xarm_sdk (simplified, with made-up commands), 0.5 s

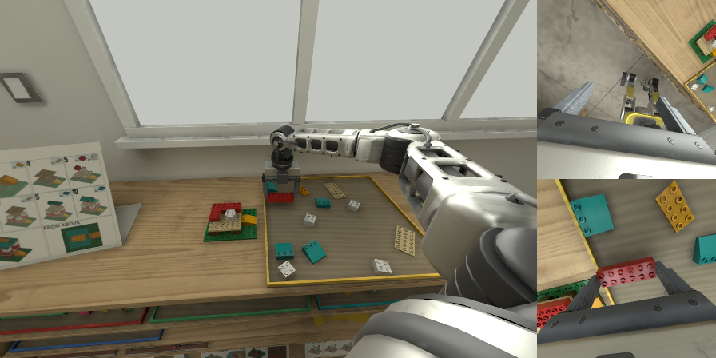R 501 -350 55, 0 0 -100, -52 -85 0, 95. L 338 221 397, 0 0 -100, 0 -100 0, 110. Base. Head -33 35. Camera 114 -48 463, 69 -45 -57, -54 -84 0
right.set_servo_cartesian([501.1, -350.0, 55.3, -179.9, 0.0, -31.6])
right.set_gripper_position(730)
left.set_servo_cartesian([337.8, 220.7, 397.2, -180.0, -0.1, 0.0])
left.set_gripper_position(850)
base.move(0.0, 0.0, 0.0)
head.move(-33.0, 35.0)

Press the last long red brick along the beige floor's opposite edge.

right.set_servo_cartesian([498.3, -258.3, 88.3, -180.0, -0.1, -30.6])
right.set_gripper_position(653)
left.set_servo_cartesian([337.8, 220.9, 397.1, -180.0, -0.1, 0.0])
